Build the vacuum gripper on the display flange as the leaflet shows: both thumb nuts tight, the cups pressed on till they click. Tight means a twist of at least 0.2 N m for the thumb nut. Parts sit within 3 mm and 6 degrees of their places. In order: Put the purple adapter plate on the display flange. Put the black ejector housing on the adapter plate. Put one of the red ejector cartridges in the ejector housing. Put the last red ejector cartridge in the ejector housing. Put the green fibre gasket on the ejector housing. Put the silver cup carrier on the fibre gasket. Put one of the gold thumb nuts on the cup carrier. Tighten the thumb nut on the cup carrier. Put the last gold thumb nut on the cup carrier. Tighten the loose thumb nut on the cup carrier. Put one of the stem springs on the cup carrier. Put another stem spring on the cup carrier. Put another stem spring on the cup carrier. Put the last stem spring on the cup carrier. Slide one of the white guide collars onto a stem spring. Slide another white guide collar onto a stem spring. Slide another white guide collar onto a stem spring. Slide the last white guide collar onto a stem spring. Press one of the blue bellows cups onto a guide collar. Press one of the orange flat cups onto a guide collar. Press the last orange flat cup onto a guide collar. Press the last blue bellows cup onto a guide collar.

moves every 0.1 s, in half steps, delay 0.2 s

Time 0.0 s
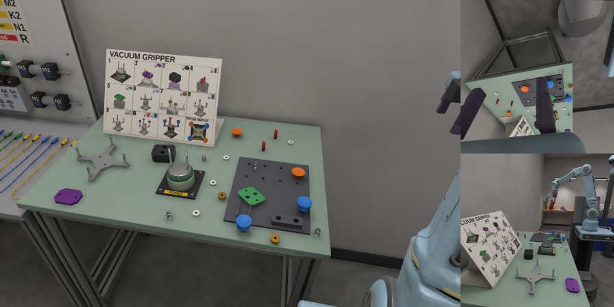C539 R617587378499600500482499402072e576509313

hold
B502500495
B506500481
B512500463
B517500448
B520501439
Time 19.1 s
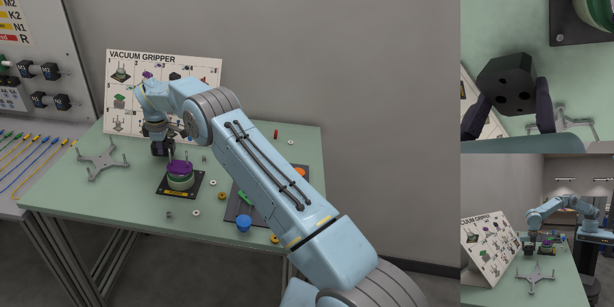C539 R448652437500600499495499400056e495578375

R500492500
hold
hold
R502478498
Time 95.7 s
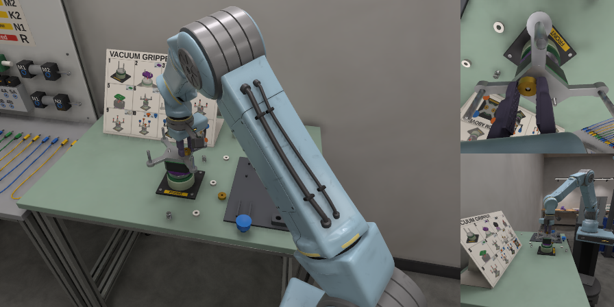C539 R470634411499600499424498435022e499539348

R499498510500606502500
R501498510500606502500
R503498510500606502500
R505498510498608502500
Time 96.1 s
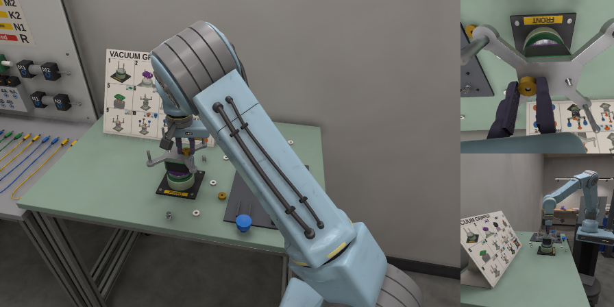C539 R470634413499600500400499510022e491543344

R507498507500602500500
R506498505500584500500
R504498504500562500500
R504498502500534502500
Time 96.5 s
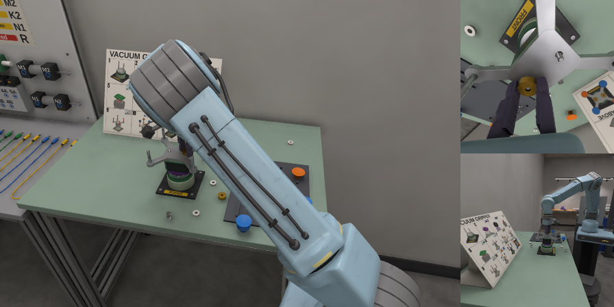C539 R471634415499600500437499578022e484548342

hold
hold
hold
R500498500
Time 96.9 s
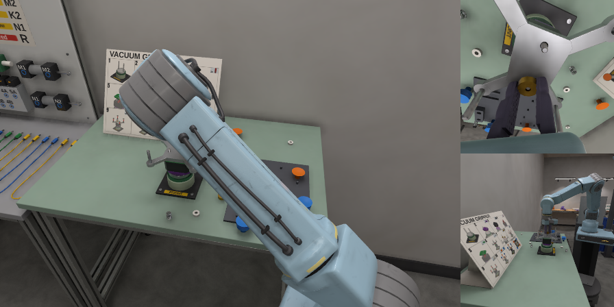C539 R471634415499600500461499592022e482550341

hold
R500496500
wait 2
R502496502500516500500
R504496502500530500500
R504496502500536500500e483514491
R504496502500536500500
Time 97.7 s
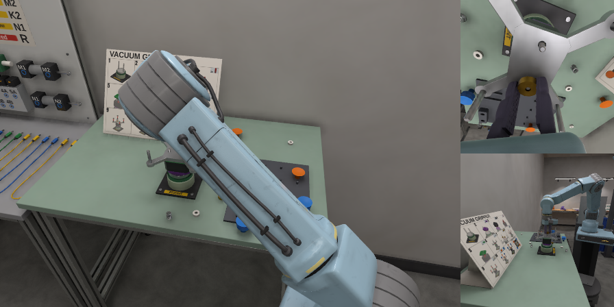C539 R471634415499600500468499595022e481551341

R502496500500524500500
hold
hold
R500496500500504500515
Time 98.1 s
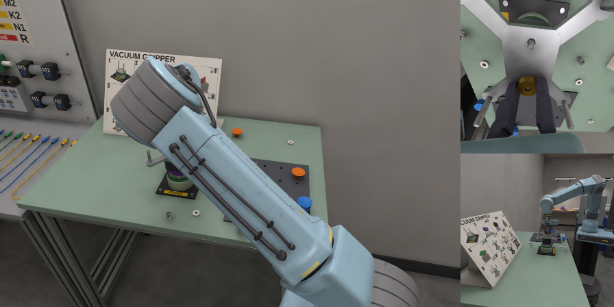C539 R472634416499600500486500599022e478553339

R500496500500502500509
hold
hold
hold
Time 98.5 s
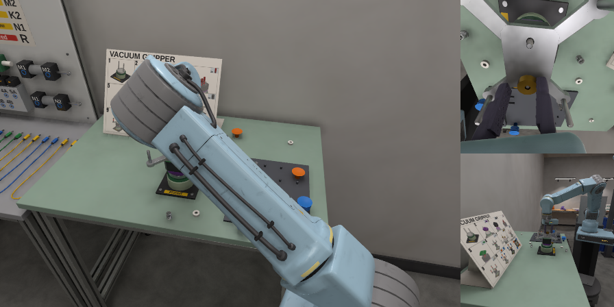C539 R472633416499600500487499599035e479553339

R500502502
R500498504
R500476502500498500500
R502456498500492500505
R507458493500480500500
